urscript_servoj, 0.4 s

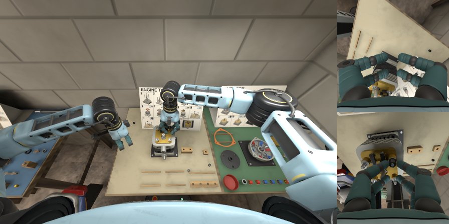R joints 81 17 -94 90 -89 86 -12, 416 -5 1022, -17 2 -99, -9 -100 0, 14, tips 19 -15 131, 19 15 131, -19 15 131, -19 -15 131. L joints 59 63 -73 130 -107 91 95, 358 206 1026, 0 0 -100, 86 51 0, 16, tips 19 16 109, 19 -16 109, -19 -16 109, -19 16 109. Torso joints 834. Base. Head 0 52. Camera 130 1 1527, 62 0 -79, 0 -100 0
servoj([1.4135, 0.3030, -1.6336, 1.5702, -1.5579, 1.4950, -0.2122]) # right
rq_move(223) # right
set_thumb([0.019, -0.015, 0.131]) # right
set_index([0.019, 0.015, 0.131]) # right
set_middle([-0.019, 0.015, 0.131]) # right
set_ring([-0.019, -0.015, 0.131]) # right
servoj([1.0256, 1.1050, -1.2656, 2.2731, -1.8734, 1.5799, 1.6596]) # left
rq_move(218) # left
set_thumb([0.019, 0.016, 0.109]) # left
set_index([0.019, -0.016, 0.109]) # left
set_middle([-0.019, -0.016, 0.109]) # left
set_ring([-0.019, 0.016, 0.109]) # left
set_torso([0.834])
set_base([0.000, 0.000, 0.0000])
set_head([-0.0010, 0.9010])

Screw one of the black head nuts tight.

servoj([1.4120, 0.3002, -1.6308, 1.5676, -1.5595, 1.5054, -0.2530]) # right
rq_move(255) # right
set_thumb([0.019, -0.007, 0.129]) # right
set_index([0.019, 0.006, 0.129]) # right
set_middle([-0.019, 0.006, 0.128]) # right
set_ring([-0.019, -0.005, 0.128]) # right
rq_move(219) # left
set_index([0.019, -0.015, 0.109]) # left
set_base([0.000, 0.000, -0.0001])
